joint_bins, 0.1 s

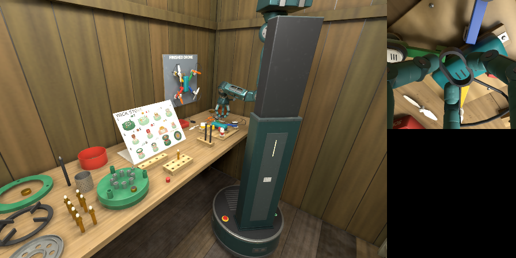R joints -48 -7 109 -37 -85 -115, 323 166 905, 1 -1 -100, -94 34 -1, 34, tips 0 -24 152, 24 14 152, -21 12 152. Torso joints 822. Base. Camera -951 520 1352, 91 -9 -40, -9 -100 1

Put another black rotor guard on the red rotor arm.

111 120 135 130 134 122 32 128 128 128 128 128 128 128 128 128 128 128 128 128
